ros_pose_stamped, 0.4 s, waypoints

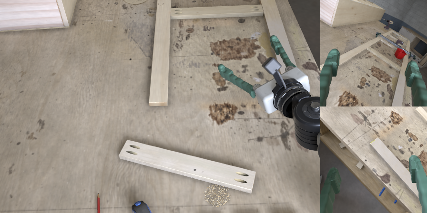R 422 3 293, 23 64 -73, 91 11 39, 124. L 536 518 366, 88 -45 -13, -40 -87 29, 120. Camera 177 1112 920, 53 -45 -72, -70 -71 -7
right_pose: {position: {x: 0.4217, y: 0.0027, z: 0.2930}, orientation: {x: -0.568, y: -0.737, z: -0.349, w: 0.111}}
right_gripper: {position: 0.1240}
left_pose: {position: {x: 0.5364, y: 0.5181, z: 0.3660}, orientation: {x: 0.748, y: -0.064, z: 0.613, w: 0.248}}
left_gripper: {position: 0.1200}

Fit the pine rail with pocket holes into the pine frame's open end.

right_pose: {position: {x: 0.4218, y: 0.0026, z: 0.2930}, orientation: {x: -0.568, y: -0.737, z: -0.349, w: 0.111}}
left_pose: {position: {x: 0.6321, y: 0.5363, z: 0.2375}, orientation: {x: 0.823, y: 0.048, z: 0.544, w: 0.156}}
left_gripper: {position: 0.1160}
